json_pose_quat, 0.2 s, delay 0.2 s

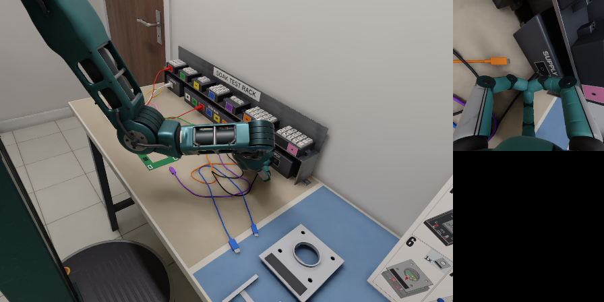R 507 -228 31, 69 -1 -72, 36 -87 35, 1, tips 0 -9 137, 5 3 135, -9 5 137. Base. Camera -30 -603 554, 56 57 -60, 76 -64 9
{"arm": {"position": [0.507, -0.228, 0.031], "rotation": [0.100, 0.897, 0.238, 0.358], "gripper": 0.001, "thumb": [0.000, -0.009, 0.137], "index": [0.005, 0.003, 0.135], "middle": [-0.009, 0.005, 0.137]}, "base": [0.000, 0.000, 0.000]}

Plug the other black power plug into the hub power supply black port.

{"arm": {"position": [0.511, -0.228, 0.032], "rotation": [0.100, 0.903, 0.225, 0.353], "gripper": 0.000, "thumb": [0.000, -0.003, 0.133], "index": [0.000, 0.000, 0.131], "middle": [-0.001, 0.000, 0.131]}}
